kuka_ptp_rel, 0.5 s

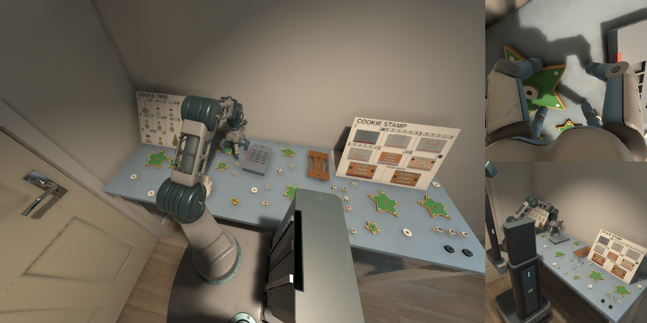R joints 40 56 41 85 0 54 153, 137 -556 20, 0 0 -100, -35 94 0, 108, tips 0 -68 157, 59 0 158, 0 59 158, -70 0 157. Torso joints 575. Base. Head -78 50. Camera -44 87 703, 13 -63 -77, -98 -21 0

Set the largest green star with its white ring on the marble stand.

PTP_REL {A1 -0.17, A2 0.69, A3 -12.50, A4 2.96, A5 -0.12, A6 9.55, A7 -19.48}
GRIP(89.3)
SET_index({index_x -4.0, index_y 2.5, index_z 0.0})
SET_middle({middle_x 3.0, middle_y -3.3, middle_z 0.0})
SET_ring({ring_x 0.1, ring_y 0.0, ring_z 0.0})
